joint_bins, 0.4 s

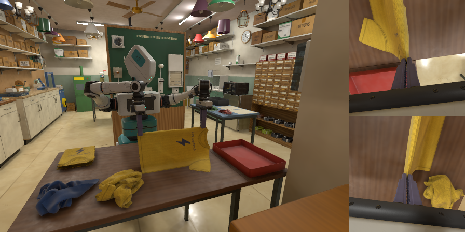R joints 118 16 -104 71 -63 94 -35, 515 -83 984, 0 0 -100, 100 -3 0, 3. L joints 117 43 -103 74 107 -101 -62, 530 312 985, 0 1 -100, -100 4 0, 3. Torso joints 251. Base. Camera 1429 -247 1306, -90 36 -24, 37 93 0

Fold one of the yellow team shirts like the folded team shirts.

128 135 127 148 127 121 139 4 131 139 121 149 130 136 136 0 127 128 128 128
